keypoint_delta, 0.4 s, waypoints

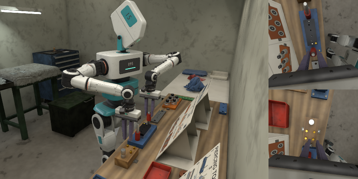R -23 584 891, 0 100 0, -90 0 43, 25. L 110 566 1142, 0 100 0, -90 0 44, 29. Base. Camera 687, 1 33 94, 100 -2 0

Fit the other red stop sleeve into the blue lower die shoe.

R500500500 L500543500526501486474501512 B500500500
